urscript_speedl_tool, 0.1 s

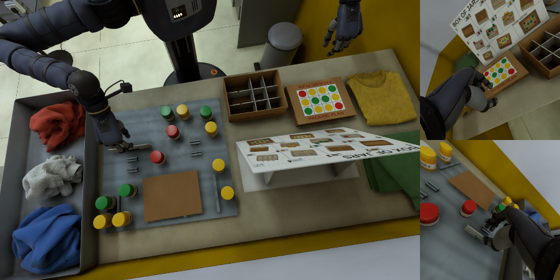R -323 624 184, 0 100 0, 21 0 -98, 18, tips 15 31 124, 24 63 125, 6 63 125, -10 40 66, -22 39 59. L 383 580 495, 0 100 0, -16 0 99, 13, tips 15 -27 124, 15 -66 125, 7 -44 74, -10 -40 66, -22 -39 59. Base. Camera 733, -5 96 28, 100 6 0

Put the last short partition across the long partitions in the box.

speedl(in_tool([-0.072, 0.016, 0.095, 0.01, 0.03, 0.20]), a=5) # right
rq_move(208) # right
set_thumb([0.000, 0.000, 0.000]) # right
set_index([0.000, 0.000, 0.000]) # right
set_middle([0.000, 0.000, 0.000]) # right
set_ring([0.000, 0.000, 0.000]) # right
set_little([0.000, 0.000, 0.000]) # right
speedl(in_tool([0.000, 0.000, 0.000, 0.00, 0.00, 0.00]), a=5) # left
rq_move(221) # left
set_thumb([0.000, 0.000, 0.000]) # left
set_index([0.000, 0.000, 0.000]) # left
set_middle([0.000, 0.000, 0.000]) # left
set_ring([0.000, 0.000, 0.000]) # left
set_little([0.000, 0.000, 0.000]) # left
set_base([0.000, 0.000, 0.00])
